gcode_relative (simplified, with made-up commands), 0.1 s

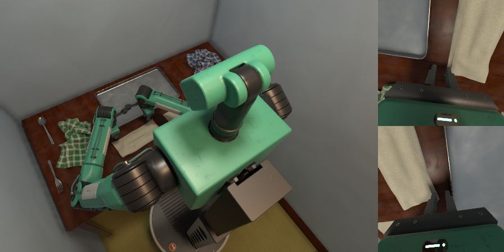R 545 -4 838, 0 0 -100, 100 0 0, 22. L 536 197 838, 0 -1 -100, -100 2 0, 24. Base. Camera -109 282 1996, 36 -34 -87, -57 -82 9

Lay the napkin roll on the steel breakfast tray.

T1 G91 G1 X-2.9 Y1.0 Z4.9 A0.0 B0.0 C0.0 S29.4
T2 G91 G1 X-3.2 Y-0.9 Z3.6 A0.0 B0.0 C0.0 S31.2
